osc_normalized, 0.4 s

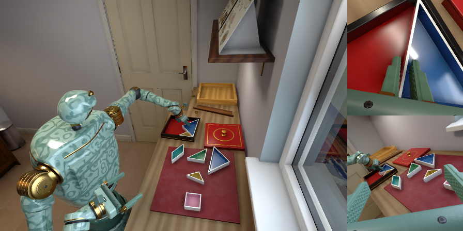R 398 -102 258, 40 91 -7, 89 -41 -20, 110. L 391 636 35, 36 35 -87, 76 -65 5, 14. Base. Camera 778 -472 903, -34 76 -56, 93 36 -7

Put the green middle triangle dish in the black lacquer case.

[0.000, 0.000, 0.000, 0.000, 0.000, 0.000, -1.00, 0.055, -0.094, 0.248, -0.015, 0.016, 0.000, 0.74, 0.000, 0.000, 0.000]
